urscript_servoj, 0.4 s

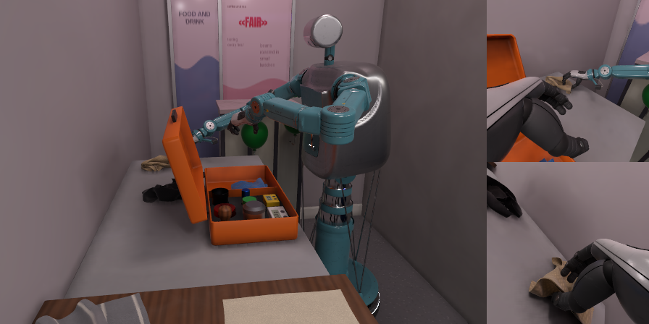R joints 62 35 -68 61 101 -11 -39, 699 -199 829, 43 25 -87, 74 44 50, 29, tips 15 25 124, 21 69 125, 4 69 126. L joints 79 62 -73 125 92 -40 48, 421 84 1023, -31 -64 -71, -90 43 0, 55, tips 15 -12 124, 21 -82 126, 4 -82 125. Torso joints 278. Base. Camera 620 1407 1340, -13 -94 -31, -99 14 0
servoj([1.0834, 0.6094, -1.1927, 1.0666, 1.7714, -0.1846, -0.6876]) # right
rq_move(179) # right
set_thumb([0.015, 0.025, 0.124]) # right
set_index([0.021, 0.069, 0.125]) # right
set_middle([0.004, 0.069, 0.126]) # right
servoj([1.3860, 1.0806, -1.2743, 2.1845, 1.6001, -0.7002, 0.8421]) # left
rq_move(108) # left
set_thumb([0.015, -0.012, 0.124]) # left
set_index([0.021, -0.082, 0.126]) # left
set_middle([0.004, -0.082, 0.125]) # left
set_torso([0.278])
set_base([0.000, 0.000, 0.0000])

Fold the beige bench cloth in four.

servoj([1.0778, 0.6151, -1.1903, 1.0736, 1.7718, -0.1832, -0.6893]) # right
rq_move(215) # right
set_thumb([0.015, 0.030, 0.124]) # right
set_index([0.021, 0.060, 0.125]) # right
set_middle([0.004, 0.059, 0.126]) # right
rq_move(107) # left
set_base([0.000, 0.000, -0.0001])
